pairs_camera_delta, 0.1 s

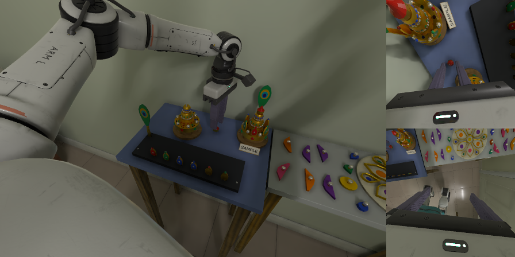R 345 7 103, 0 73 68, 78 42 -46, 128. L 85 -22 626, 0 74 68, -61 54 -59, 32. Base. Head 38 43. Camera 437, 0 -73 -68

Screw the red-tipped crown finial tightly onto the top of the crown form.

L: position x=+0 y=+14 z=+13 | base forward=+0 left=+0 turn_left=+0.0
